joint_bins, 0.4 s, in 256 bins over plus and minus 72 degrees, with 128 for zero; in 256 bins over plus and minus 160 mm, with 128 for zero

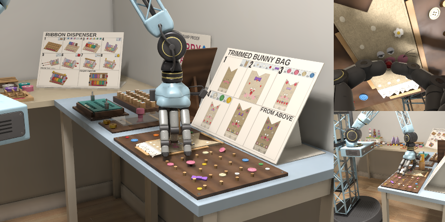R joints -13 38 -29 120 35 30 85, 608 -110 21, 0 -1 -100, -60 -80 1, 7, tips 0 -17 157, 30 111 167, 0 13 160, -30 111 167. Torso joints 476. Base. Camera -202 -1001 426, 64 72 -26, 75 -66 0

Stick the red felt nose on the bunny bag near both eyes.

129 129 129 128 129 127 127 0 128 128 128 128 128 128 128 128 128 128 128 128 128 128 128 128
